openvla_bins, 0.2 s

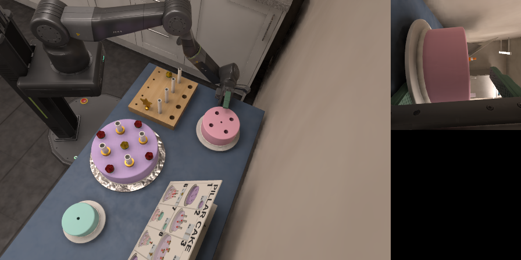R 112 -67 959, -20 86 -47, 10 -46 -88, 110. Base. Camera 869, 11 -47 -88

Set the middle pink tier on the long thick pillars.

126 131 126 132 129 128 255 128 128 128
